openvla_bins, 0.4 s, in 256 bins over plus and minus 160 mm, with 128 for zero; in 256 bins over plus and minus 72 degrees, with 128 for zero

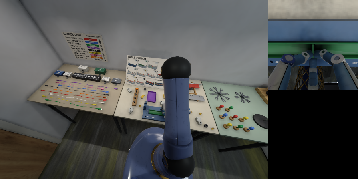R 256 211 790, -4 72 69, 77 47 -44, 3, tips 0 -9 146, 8 4 146, -9 5 146. Base. Camera 791, 0 -62 -79

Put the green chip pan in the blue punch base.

128 129 129 128 128 128 0 128 128 128 128 128 128 128 128 128 128 128 128
